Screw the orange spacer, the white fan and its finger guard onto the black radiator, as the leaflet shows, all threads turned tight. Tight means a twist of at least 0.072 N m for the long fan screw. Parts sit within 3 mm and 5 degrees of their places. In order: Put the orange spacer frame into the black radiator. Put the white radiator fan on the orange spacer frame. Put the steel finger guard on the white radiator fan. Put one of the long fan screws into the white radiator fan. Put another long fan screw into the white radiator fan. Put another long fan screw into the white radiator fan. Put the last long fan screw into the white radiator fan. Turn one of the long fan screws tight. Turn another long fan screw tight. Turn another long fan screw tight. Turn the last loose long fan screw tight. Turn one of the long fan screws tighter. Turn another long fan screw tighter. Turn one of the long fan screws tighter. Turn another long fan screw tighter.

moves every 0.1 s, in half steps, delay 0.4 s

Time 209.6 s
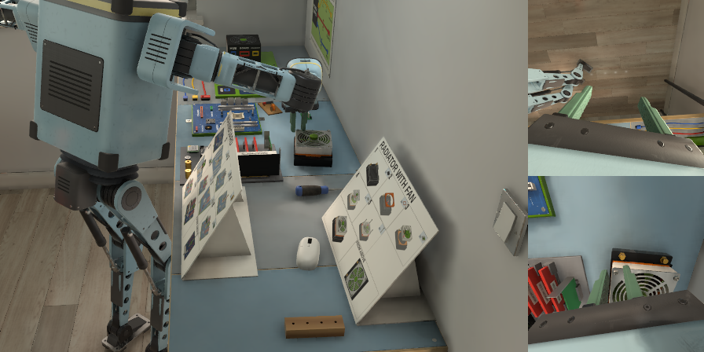C532 R535741710502600501595498532026e530672633 L344696766498600500520500598082e274650738

R500490489500392500500
R500492483500392500500e507482486
R500496481500394500500e506482483
R500496477500394500500e504486478
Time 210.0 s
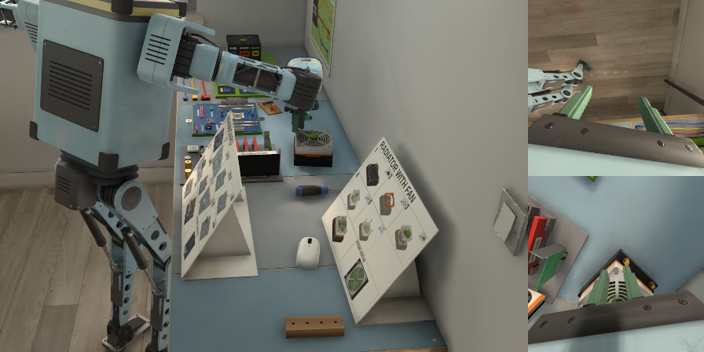C532 R535740710501600501549499587026e530671633 L344696766498600500520500598082e274650738

R500498475500392500500e502488475
R501500473500392500500e504488476
R501500473500392500500e504488476
R500496475500392500500
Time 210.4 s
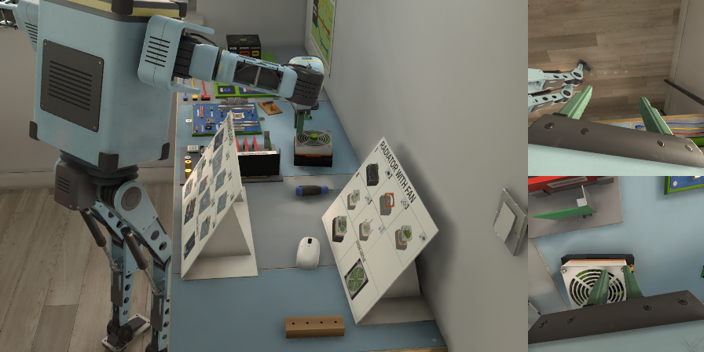C532 R535739706501600501471500596026e531668630 L344696766498600500520500598082e274650738

R499496474500394500500
R499500472500394500500
R501500473500392500500
R501498473500392500500
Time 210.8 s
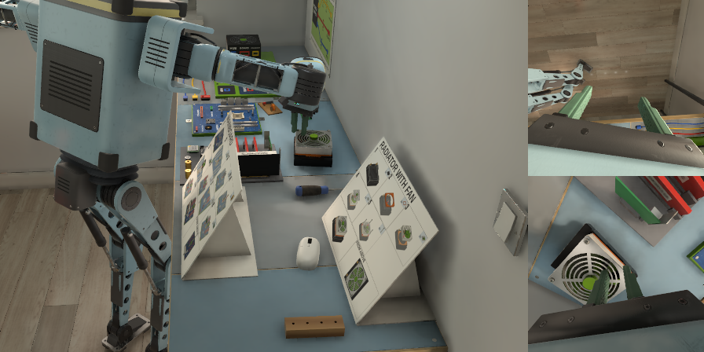C532 R535739700501600500410501544026e532665625 L344696766498600500520500598082e274650738

R499498474500394500500e500484477
R500498475500394500500
R500498475500392500500
R499500472500392500500
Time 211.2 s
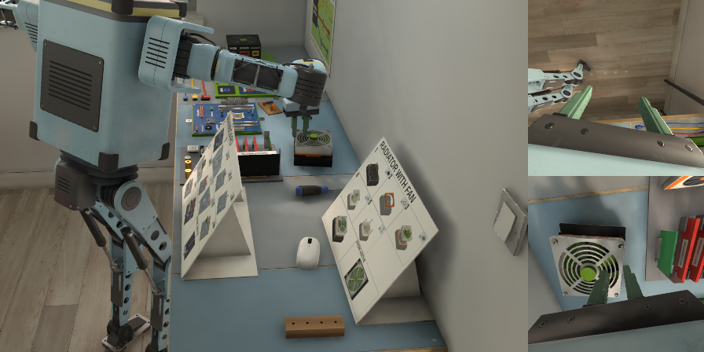C532 R535738694501600500406501465026e532663620 L344696766498600500520500598082e274650738

R500500475500394500500
R501502479500394500500
R500504483500392500500
R500506489500392500500e500492494
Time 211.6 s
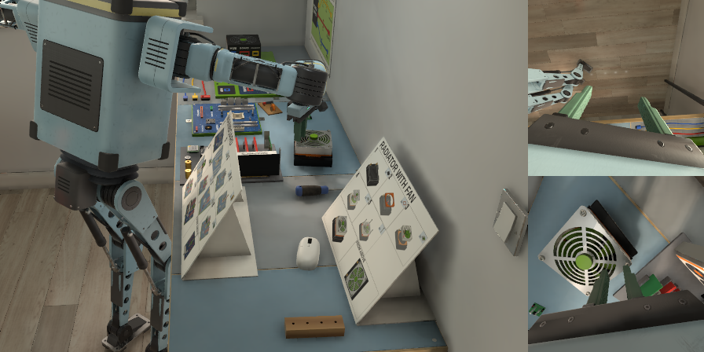C532 R535738688501600501461501408026e532660615 L344696766498600500520500598082e274650738

R500510494500392500500e501492503
R501508498500392500500
R500506500501394498500
R500504500499422497500
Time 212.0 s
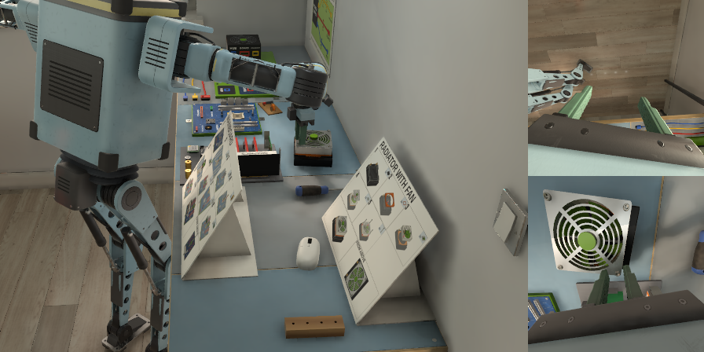C532 R535738684501600501540500408026e531659610 L344696766498600500520500598082e274650738

R500500500498464499500
hold
R500500500
hold
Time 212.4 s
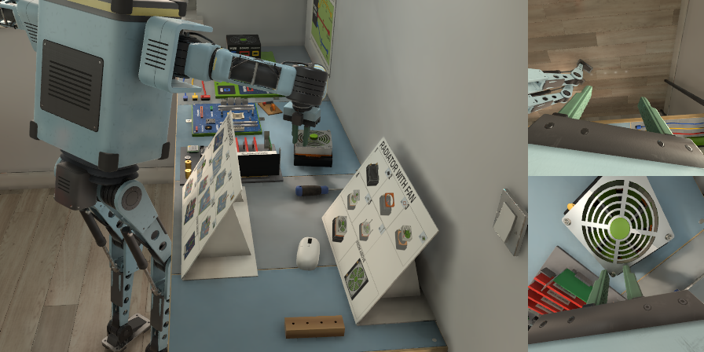C532 R535740684501600501593499463026e531658610 L344696766498600500520500598082e274650738

hold
R494502500
R490502499502500501500
R492500499
R498500499
hold
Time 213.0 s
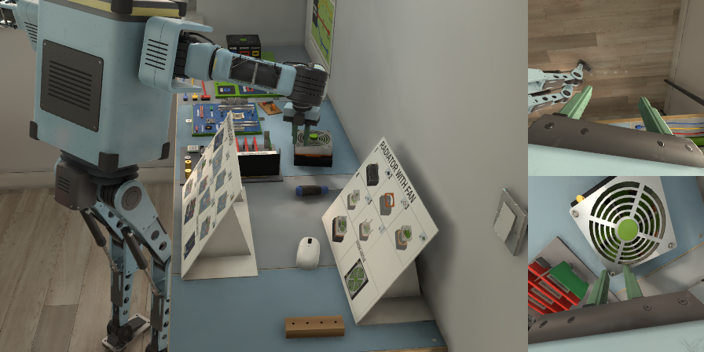C532 R535740684501600500596499471026e532659610 L344696766498600500520500598082e274650738

hold
R500500500500546500474
R500500500500592500500
R500500500499606502500
R501500498499608502500e502498501
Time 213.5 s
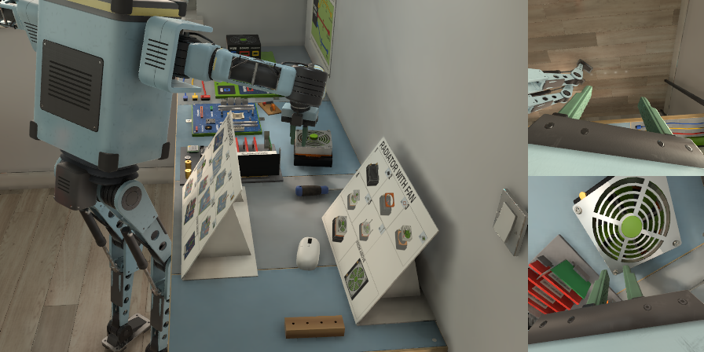C532 R534740683501600501596499471026e531659610 L344696766498600500520500598082e274650738

R501500498500608500500
R501500498500608500500
R501500498499608502500
R500500500499608502500
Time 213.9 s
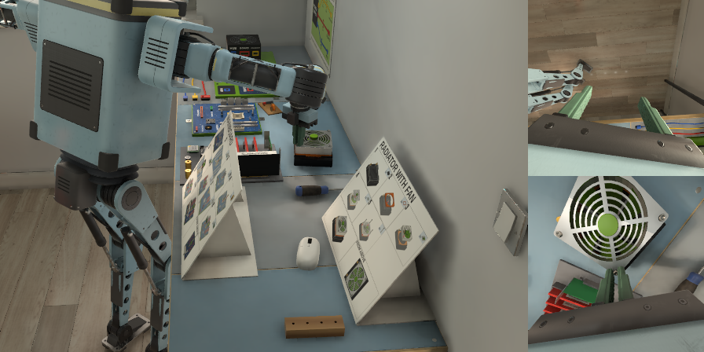C532 R534740684501600501568500426008e531660610 L344696766498600500520500598082e274650738

R500500500500608500500
R500500500500608500500
R501500498500608500500e500498500
R501500498500608500500
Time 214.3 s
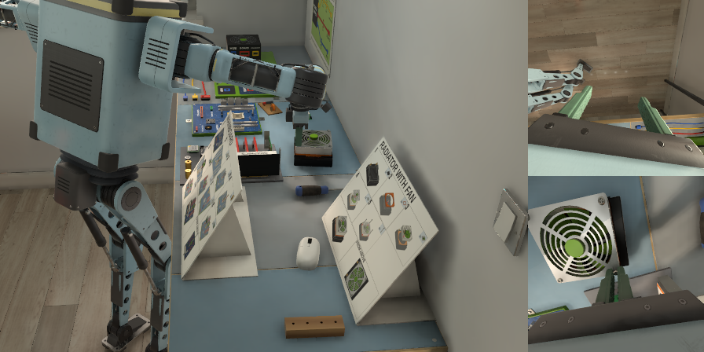C532 R534740684501600501492501400008e531660609 L344696766498600500520500598082e274650738

R501500498499608502500
R500500500499606502500
R500500500500606500500
R503500499500608500500
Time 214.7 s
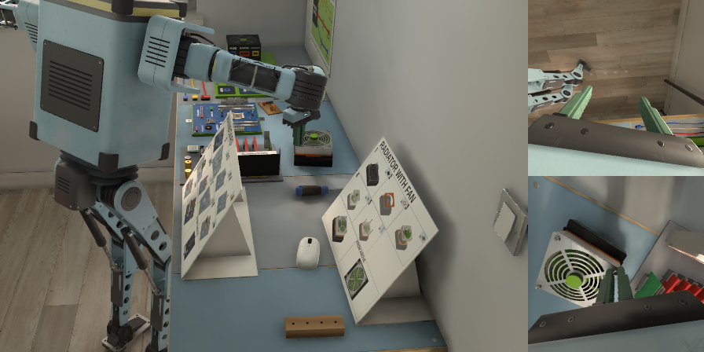C532 R534740684501600501422502438008e531661609 L344696766498600500520500598082e274650738

R503500499499608502500e499498502
R503500499498608499500
R500500500498608499500
R500500500500608500500
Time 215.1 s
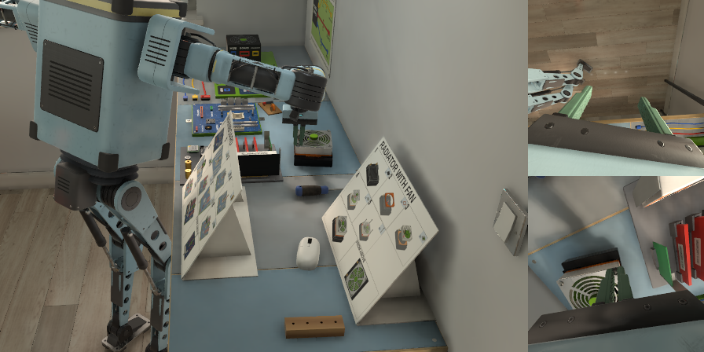C532 R534740684501600501401501514008e531662609 L344696766498600500520500598082e274650738

R500500500500608500500
R500500500500608500500
R500500500500608500500e500500500
R500500500500608500500
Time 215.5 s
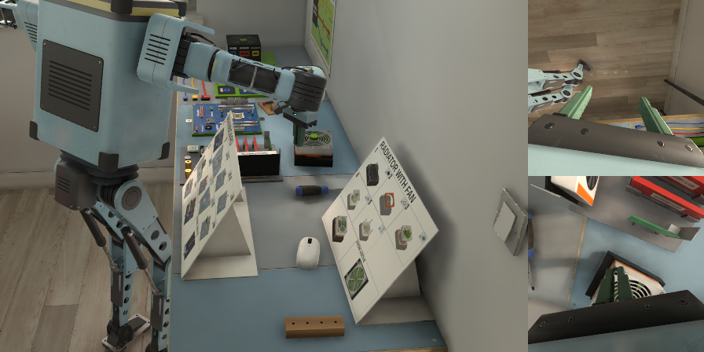C532 R534740683501600501442500582007e531662609 L344696766498600500520500598082e274650738

R500500500501608503500
R500500500501608503500
R500500500500608500500
R500500500498600499500
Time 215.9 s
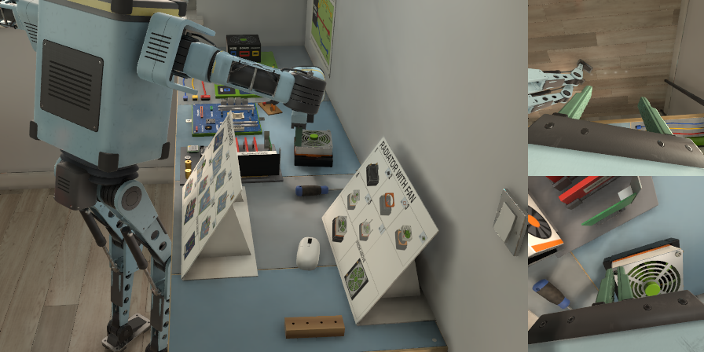C532 R534740683501600501520499598007e530663609 L344696766498600500520500598082e274650738

R500500500500562500500e501498503
hold
hold
R500500500500500500500
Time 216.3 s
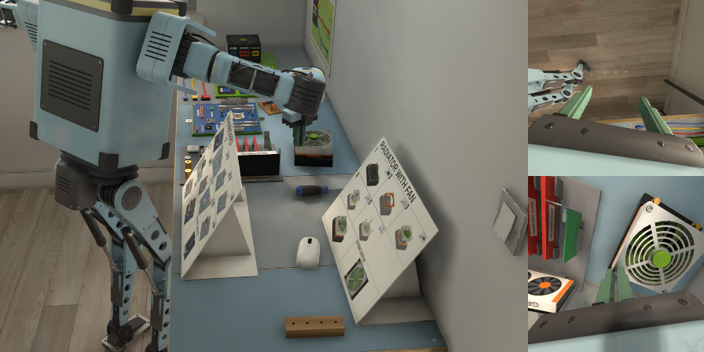C532 R534740683501600501585498552007e530664608 L344696766498600500520500598082e274650738

hold
R500500500500492500510
R500500500500454500506
R500502500500412500500
R500500500500394500500
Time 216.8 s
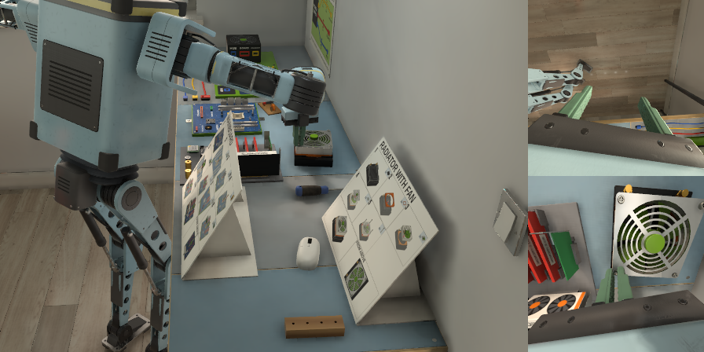C532 R534740683501600501596498527007e530664608 L344696766498600500520500598082e274650738

R500500500500390500500
R500500500500390500500e503492503
R500500500501390498500
R500498500501390498500
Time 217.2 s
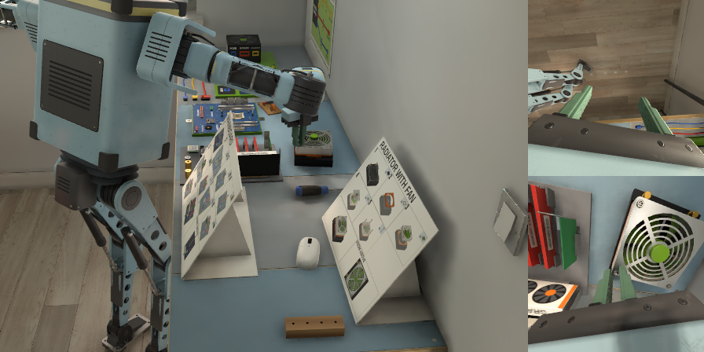C532 R534740683501600501582499558013e530664608 L344696766498600500520500598082e274650738

R500500500500390500500
R500500500500388500500
R500500500500388500500e501492503
R500500500501390498500
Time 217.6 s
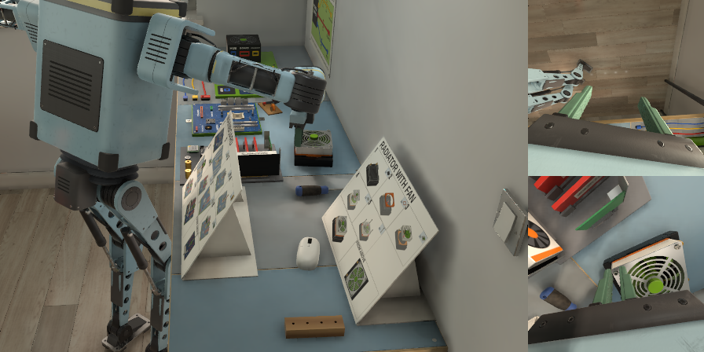C532 R534741683501600501512499599013e531663609 L344696766498600500520500598082e274650738

R501500503501390498500
R500502500500390500500
R500500500500390500500
R500500500500390500500
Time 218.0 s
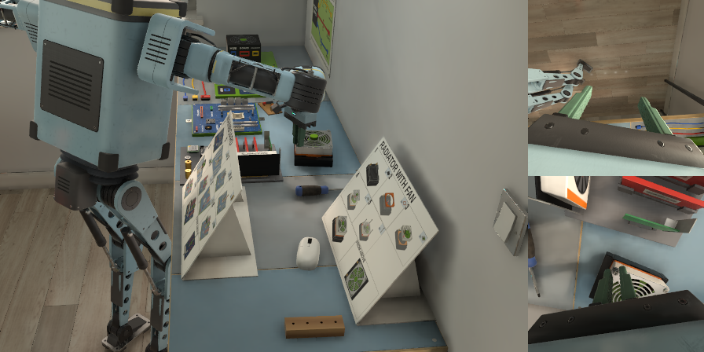C532 R534740683501600501434500575013e531662609 L344696766498600500520500598082e274650738

R500500500500390500500e503490503
R500500500500390500500
R500498500501390498500
R500500500501390498500
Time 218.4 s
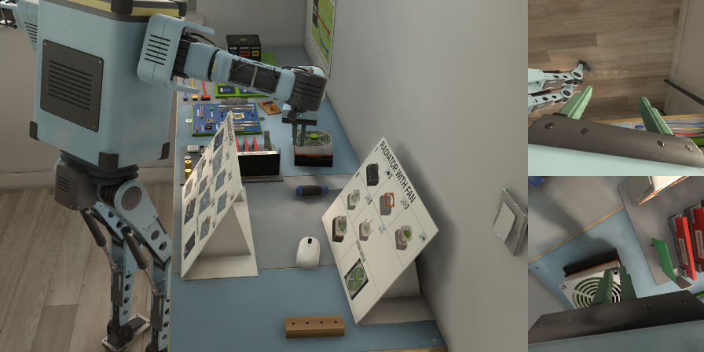C532 R534741684501600501400501502013e531662609 L344696766498600500520500598082e274650738

R500500500500390500500
R500500500500388500500
R500500500500388500500e501492503
R500500500500390500500
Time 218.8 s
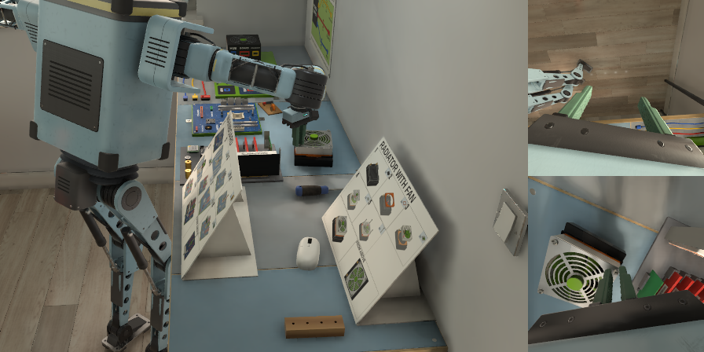C532 R534740684501600501432501427013e531660610 L344696766498600500520500598082e274650738

R500500500500390500500
R500502500500390500500
R500500500501390498500
R500500500501390498500
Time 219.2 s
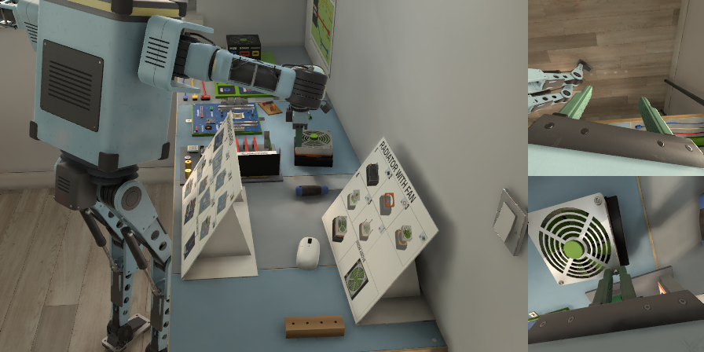C532 R534741683501600501509501400013e531660610 L344696766498600500520500598082e274650738

R500500500500398500500e503492503
R500500500500436500500
hold
R500498500500496500500
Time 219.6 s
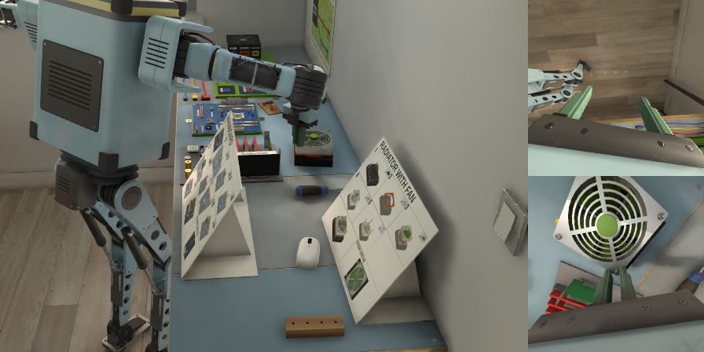C532 R534740684501600501580500440013e531659610 L344696766498600500520500598082e274650738

hold
hold
R500500500500548500486
R500500500500594500500
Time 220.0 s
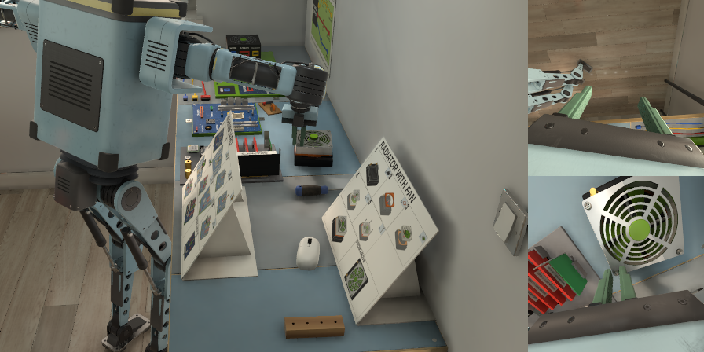C532 R534741684501600501599500485013e532658610 L345696766498600500520500598082e274650738

R500500500500610500500
R500500500499610502500
R500500500499610502500
R498500499500610500500e499498502
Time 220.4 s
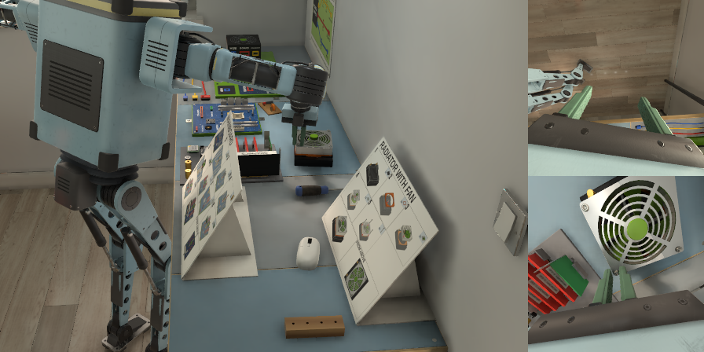C532 R534740684501600501596500472010e532658610 L344696766498600500520500598082e274650738

R498500499500610500500
R497500501499610502500
R500500500499610502500
R499500502502610501500
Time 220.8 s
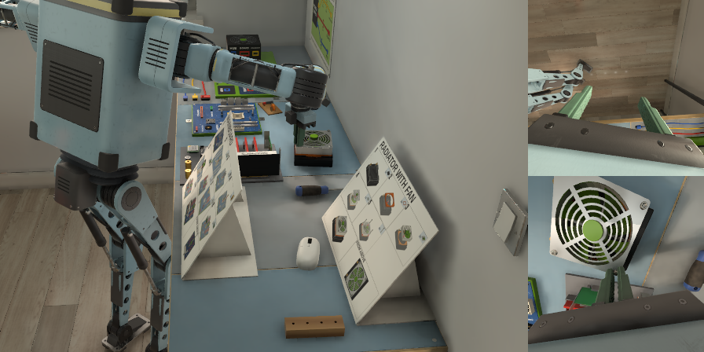C532 R534740683501600501543500410008e531660610 L344696766498600500520500598082e274650738

R499500502500610500500
R499500502500612500500e502500501
R499500502502612501500
R499500502502610501500
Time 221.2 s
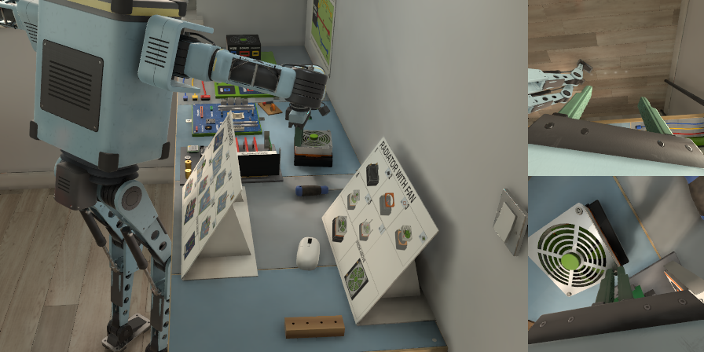C532 R534740683501600500462501407008e531660610 L344696766498600500520500598082e274650738

R501500503500610500500
R501500503500610500500
R501500503500610500500
R501500503502610501500e500498500
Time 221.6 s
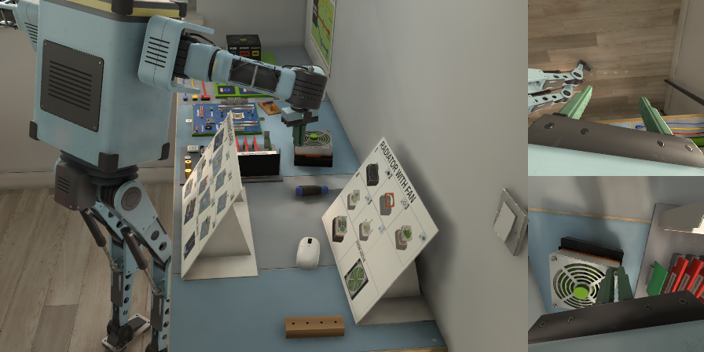C532 R534740683501600501406501467008e531661609 L344696766498600500520500598082e274650738

R502500501502610501500
R502500501500610500500
R502500501500612500500
R502500501500612500500
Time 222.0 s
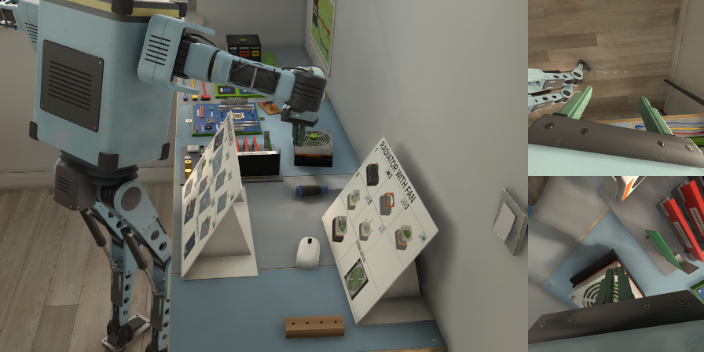C532 R534740683501600500412501547008e531662609 L344696766498600500520500598082e274650738

R502500501500610500500
R502500501500610500500e499500502
R502500501500610500500
R503500499500610500500
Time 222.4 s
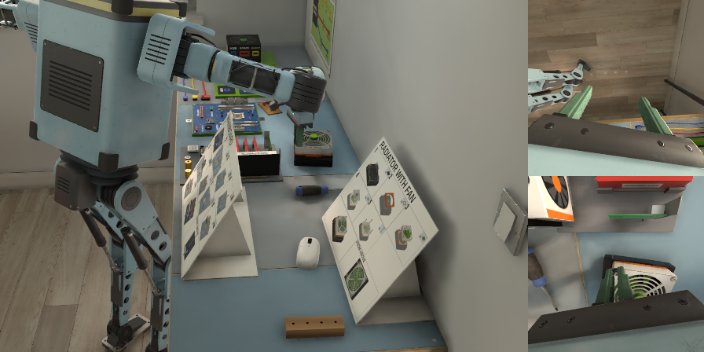C532 R534740683501600501476499597008e531663609 L344696766498600500520500598082e274650738

R503500499499610502500
R503500499499604502500
R500500500500566500500
hold
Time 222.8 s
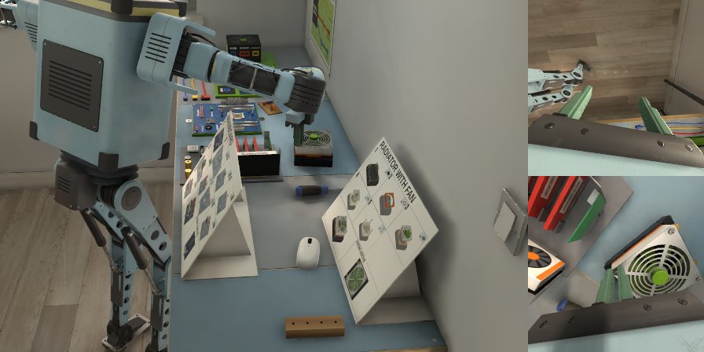C532 R534741684501600501556498583008e530663608 L344696766498600500520500598082e274650738

R500500500
hold
R500500500500492500510
R500500500500454500506e503492503
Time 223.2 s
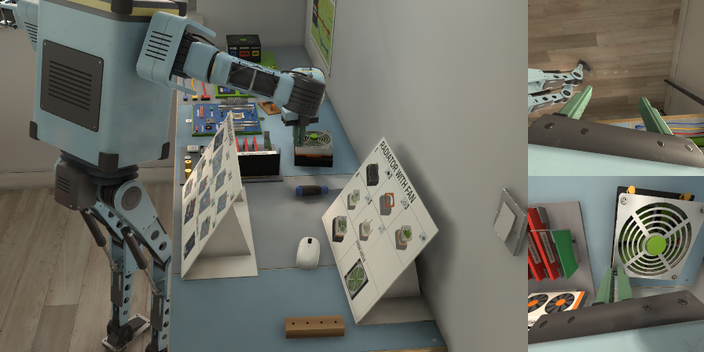C532 R534741684501600501596499528008e530665608 L344696766498600500520500598082e274650738

R500500500500412500500
R500500500500394500500
R500500500501390498500
R500500500501388498500
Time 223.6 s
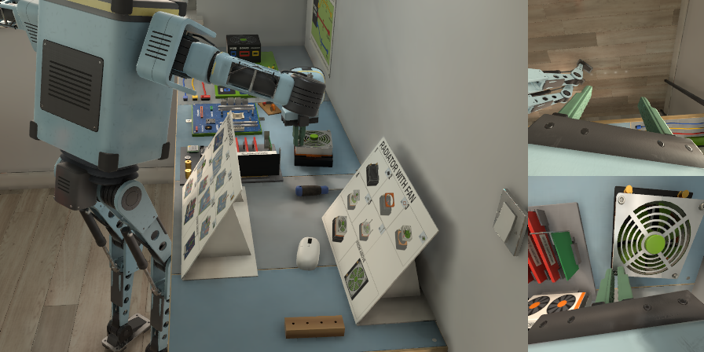C532 R534741684501600501596499529008e530665608 L344696766498600500520500598082e274650738

R500500500498390499500
R500500500498390499500e502492505
R500500500500390500500
R500500500503390499500
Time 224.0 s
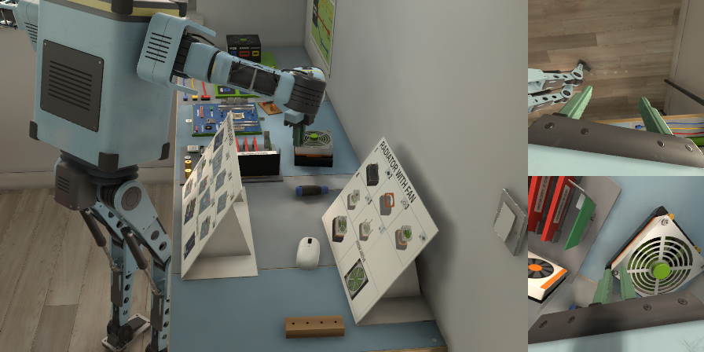C532 R534741684501600501552498586014e530664608 L344696766498600500520500598082e274650738

R500502500501390498500
R500500500500388500500
R500500500500388500500e503492503
R500500500500390500500
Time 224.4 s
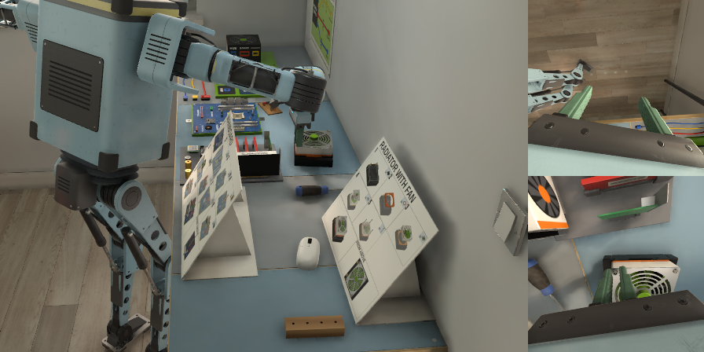C532 R534740684501600501471500596014e531662609 L344696766498600500520500598082e274650738

R500498500500390500500
R500498500500390500500
R500500500501390498500
R500502500500390500500
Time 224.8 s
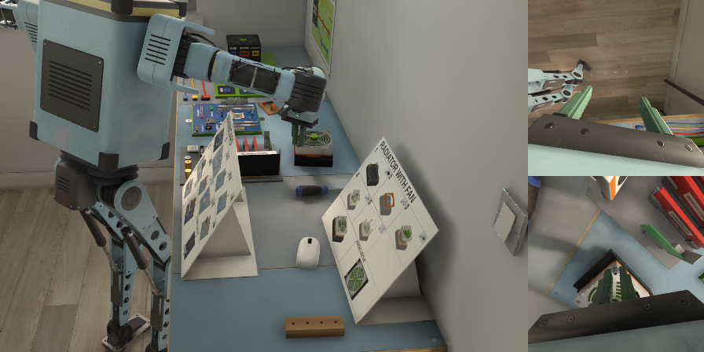C532 R534741683501600501409501542014e531662609 L344696766498600500520500598082e274650738

R500500500500390500500e501490503
R500500500500390500500
R500500500500390500500
R498502499500390500500
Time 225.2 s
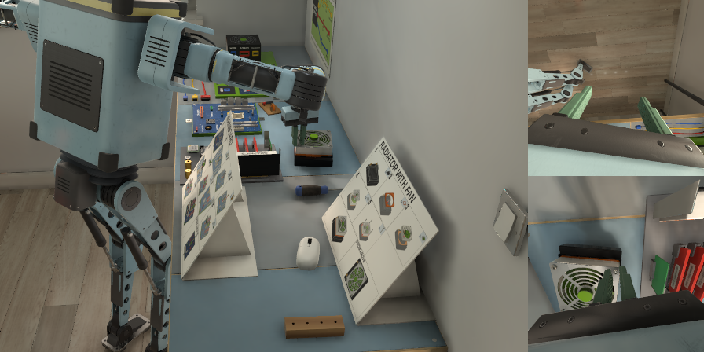C532 R534741684501600501408502461014e531661609 L344696766498600500520500598082e274650738

R500500500501388498500
R502500501501388498500
R500500500500390500500e503492503
R500500500500390500500
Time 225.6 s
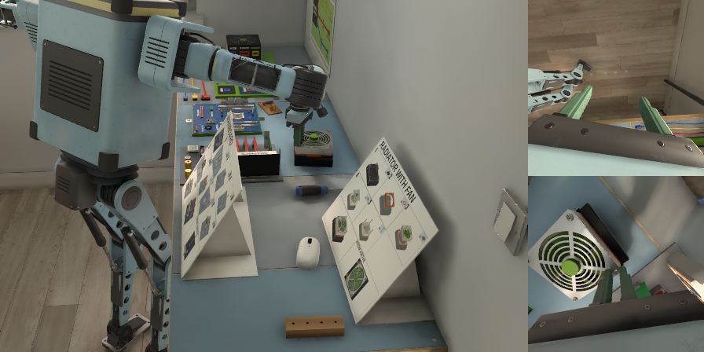C532 R534741683501600501467501406014e531660610 L344696766498600500520500598082e274650738

R500498500500390500500
R500498500500390500500
R500500500501398498500
R500502500501436498500
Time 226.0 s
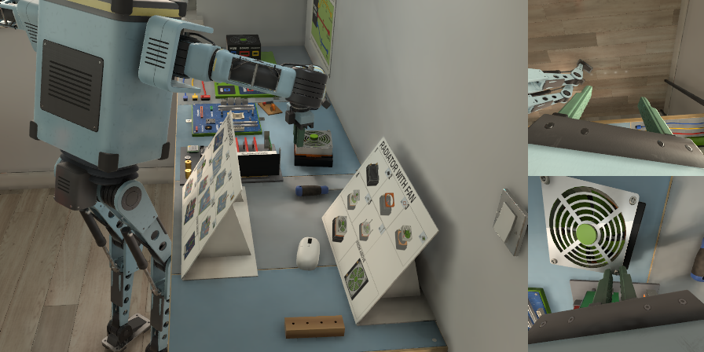C532 R534741683501600501549500413014e531659610 L344696766498600500520500598082e274650738

R500500500500478500500
R500500500
R500500500500500500500
hold
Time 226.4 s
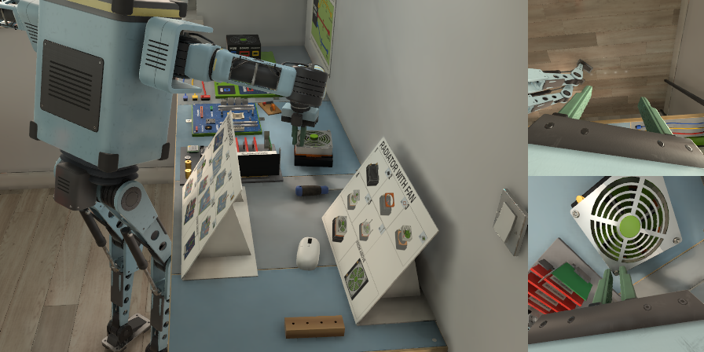C532 R534741684501600501597499475014e532659610 L344696766498600500520500598082e274650738

R500500500500508500486
R500500500500546500500
R500500500500588500500e501496504
R500500500499608502500
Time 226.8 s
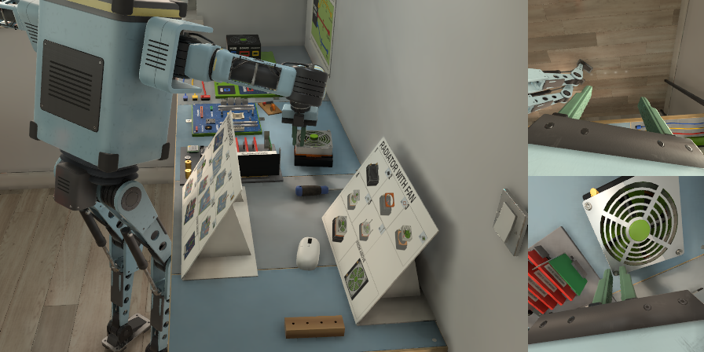C532 R534741684501600501599499485014e532659610 L344696766498600500520500598082e274650738

R500500500499610502500
R498500499499610502500
R498500499500610500500
R497500501500610500500
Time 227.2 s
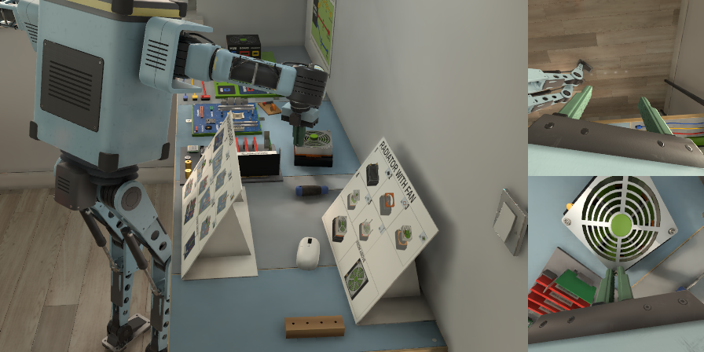C532 R534741683501600501583499444008e532659610 L345696766498600500520500598082e274650738

R497500501501610503500
R497500501501610503500e500500500
R499500502501610503500
R499500502500610500500
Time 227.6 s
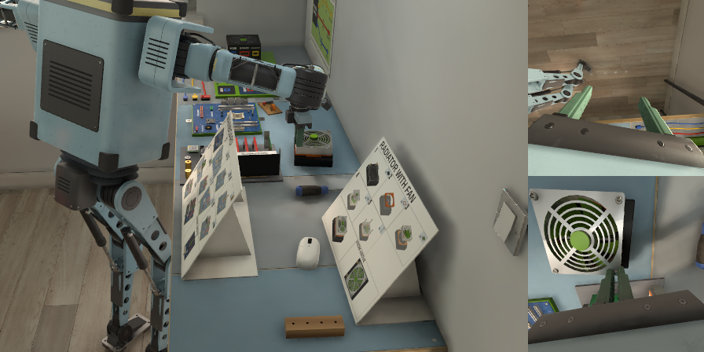C532 R534741683502600501514500401007e531660610 L345696766498600500520500598082e274650738

R499500502500612500500
R499500502500610500500
R499500502502610501500
R501500503502610501500e500498500
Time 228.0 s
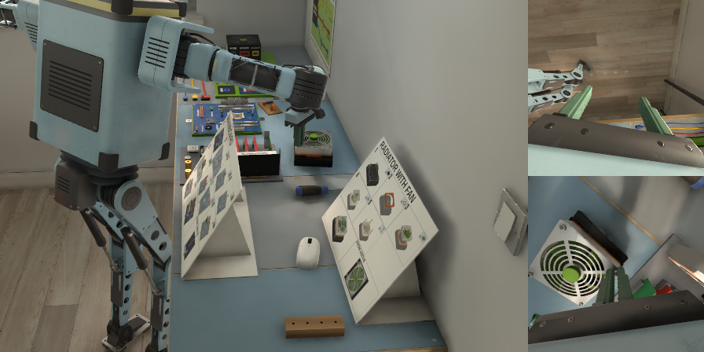C532 R534741683501600501436501423007e531660609 L344696766498600500520500598082e274650738

R501500503500610500500
R501500503500610500500
R501500503500612500500
R501500503500612500500
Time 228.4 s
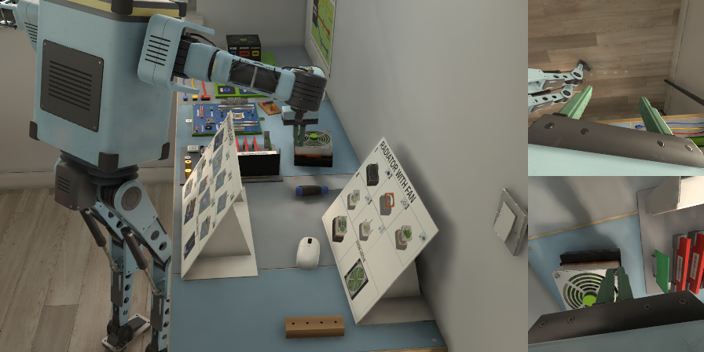C532 R534741683501600501400501497007e531662609 L344696766498600500520500598082e274650738

R503500503500610500500
R504500501500610500500e500500500
R504500501501610498500
R504500501501610498500
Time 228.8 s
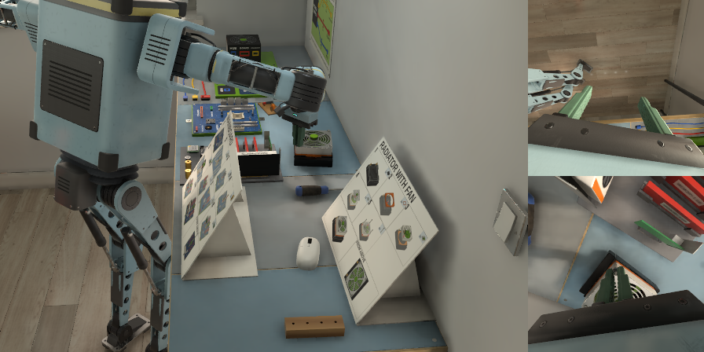C532 R534741683501600500431500572007e531662609 L344696766498600500520500598082e274650738

R504500501500610500500
R504500501500612500500
R503500499500612500500e501500498
R503500499500610500500
